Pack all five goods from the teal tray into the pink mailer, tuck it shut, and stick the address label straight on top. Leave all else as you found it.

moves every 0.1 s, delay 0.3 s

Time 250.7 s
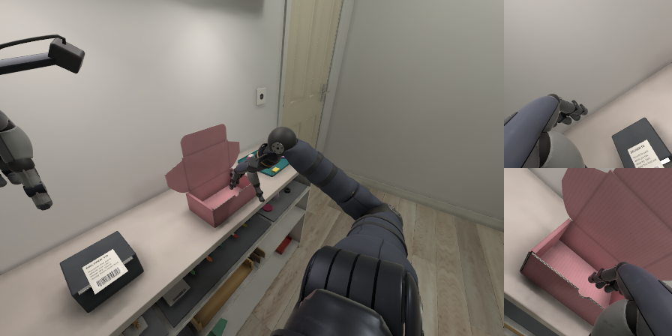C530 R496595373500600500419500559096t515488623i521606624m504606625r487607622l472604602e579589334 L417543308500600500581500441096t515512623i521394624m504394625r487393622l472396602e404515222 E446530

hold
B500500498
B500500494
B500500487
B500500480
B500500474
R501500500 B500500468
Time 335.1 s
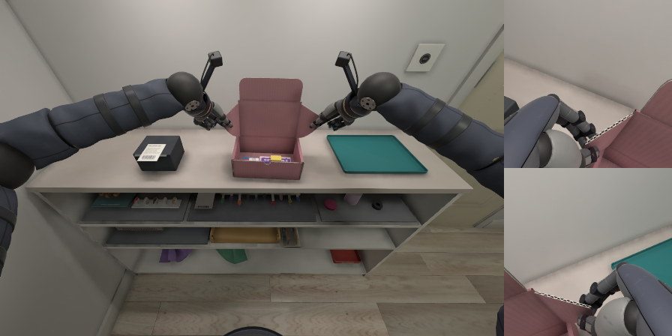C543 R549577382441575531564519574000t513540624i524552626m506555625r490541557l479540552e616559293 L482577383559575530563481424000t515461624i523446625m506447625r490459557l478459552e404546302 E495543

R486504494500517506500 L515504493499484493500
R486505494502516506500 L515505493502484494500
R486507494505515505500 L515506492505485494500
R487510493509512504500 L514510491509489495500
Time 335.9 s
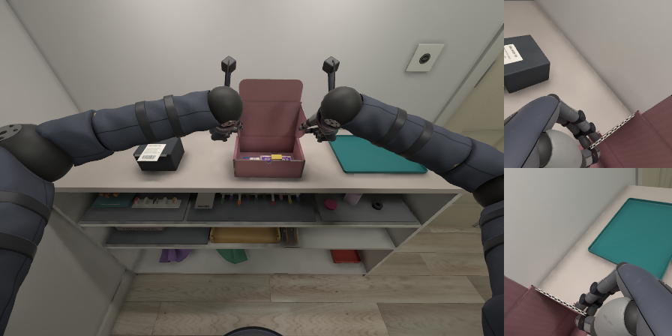C543 R541578377452562562588529538001t515538625i524553627m506555625r490542556l478541551e608562301 L489578378549562562587471460003t516462624i523444626m506444626r490457556l478458551e415548307 E495543

R496519494518498501500e504534488 L505519493518502499500e497549493
R497519495518498501500e504534486 L504520494518502499500t500490497m499510496e497554489
R498519495518498500500e503533484 L502520495518502500500e498554486
R500519496518496499500e504532481 L500520496518504501500e495550482
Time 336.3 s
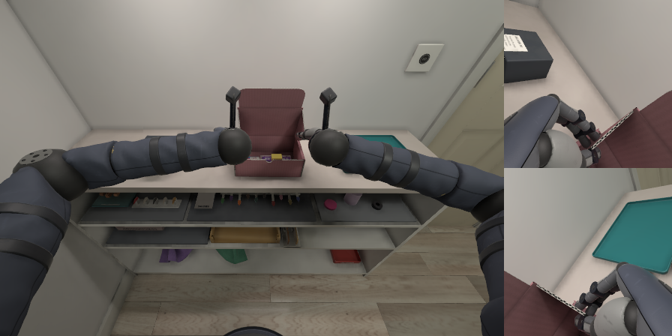C543 R540582374455543578589520540002t516538625i524555627m506555625r490542556l478541551e610570298 L491582375546543577589480458004t516462624i524443626m506443626r490457556l478458551e415562308 E495543

R501519497516495498500e505530478 L499519496516505502500e493543480
R501513498510496498500e503520484 L500513498510504501500e495527486
L501507499
R500504500 L503504500
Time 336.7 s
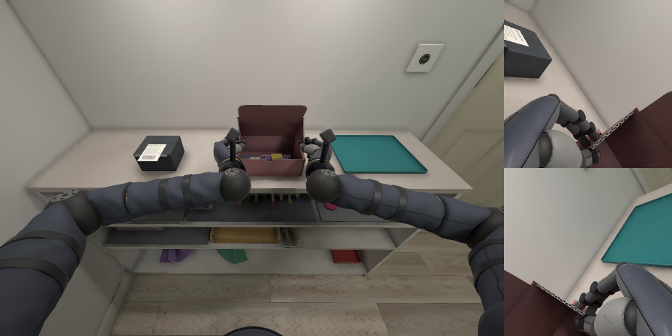C543 R540588372454521587589507545002t516538625i524555627m506556625r490542556l478541551e612583291 L490588373548521585588493453004t516463624i524444626m506444626r490457556l478458551e414583302 E495543

Rt501513495i497489496m500494497r500501500l500501500 L503504501
hold
Rt500510497i498492497m500495498
Rt500503499i500497499m500498499 Lt500492498i499505498m500508496
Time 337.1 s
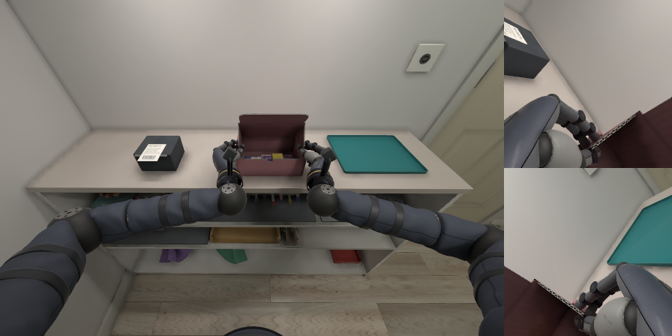C543 R540590371453513587588501548003t516538625i525555627m506555625r490542556l478541551e613588287 L490590372550513586587498450003t515462624i524444626m505444627r490457556l478458551e413589298 E495543

R500503500499499500500t500499500i500501500m500501500r500499500l500499500 Lt500493498
R499503500t500498500i499502500m499503500 L502504500t500494498
Rt500497500i500503500m499504500 Lr500500501l500500501
Rt500496500i500504500m499505500 Lt500495498
Rt500493500i500512500m500509500r500499504l501498502 Lt499495499
Rt499495500i499510499m500510501l501498506 Lm500507497r500501501l501501501
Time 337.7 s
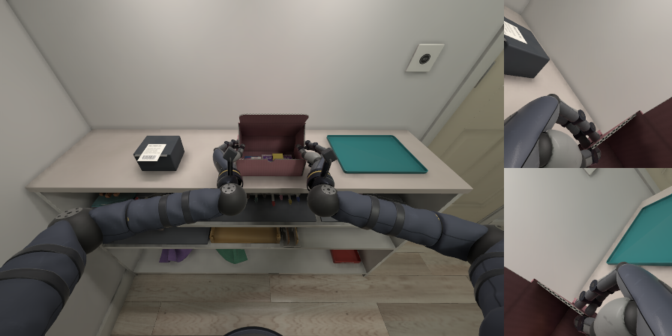C543 R540591371452513587588502548006t516536625i525557627m507557625r490542556l478541551e613589287 L490590372550513586587498450004t515463624i524444626m506444626r490457556l478458551e413590298 E495543

Ri499503498m500510500r500498509l500500504
Rt499500500i499497499m500507501r500499509l501500503 Li499504499r500501501
R500501500t500497499i500499499m500505500r499499508l501500502
R500499490m500501501r499500507l500500502e501506495 L502503501r500500501l500500501
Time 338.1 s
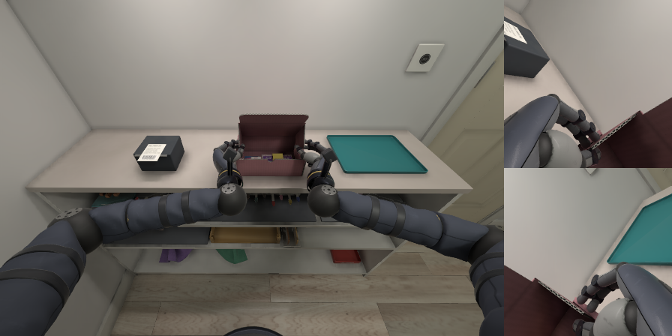C543 R540591371452513587587502549020t516530625i525567627m506564625r490541558l478539553e613588287 L490590372550513586587498450004t515463625i524444626m506444626r490457557l478458552e413590298 E495543

R501496480499500500500t500495500i500503500m500499500l500500502e504509489 Lt500494498
R508491477498498496500t500489500i500511500m500506500l500500502e512504482 L502503500499500501500
R517484479496495492500t500481500i500519500m500516500e521494475 L501503500
R524478484494493489500t500475500i500525500m500523500r501500499e529478473
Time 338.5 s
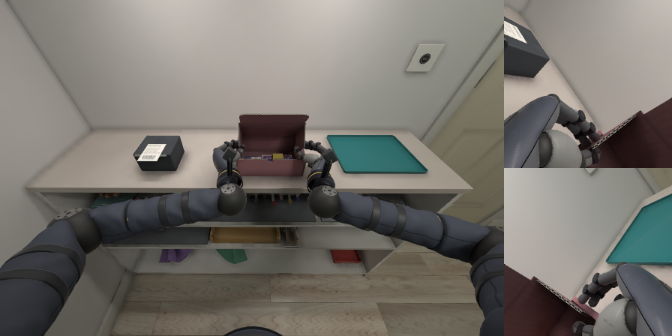C543 R540591369452514586587502549026t515528624i524566625m506571625r490540568l479539557e613589286 L490590372550513586586498450004t515463625i523444626m506445626r490458558l478459553e412589298 E495543

R526473489492491487500t500475500i500525500m500524500r501500498e532462474
R520472496492490486500
R512475500492490485500i500507499r500500498l500500501
R507477504491490485500r500500498
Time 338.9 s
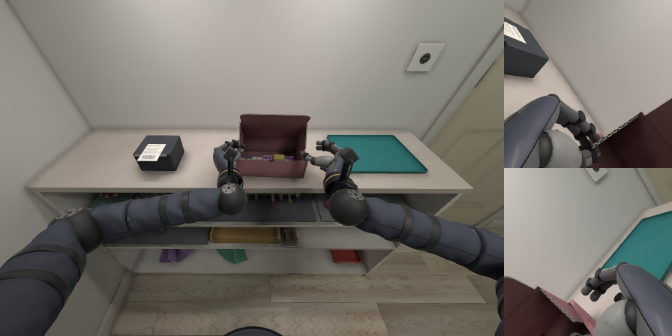C543 R546585360448524582584496554059t515510625i524584626m506584626r490540570l479539559e621586276 L490590372550513586586499450002t515463624i523445625m506446626r490458558l478459553e413589298 E495543

R504477506491490486500r500500498
R502476507492490486500r500500498
R500475508492490485500
R499476508492490485500
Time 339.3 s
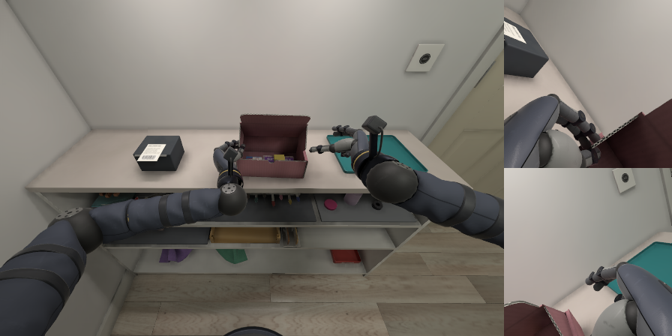C543 R552575359444545570573487567091t515494624i524600625m506600626r490540568l478539560e629572271 L490590372550513586586499450002t515463624i523445625m506446626r490458558l478459553e413590298 E495543

R498476508491490486500
R497478509491490486500
R494479509492490485500
R490481511492490485500
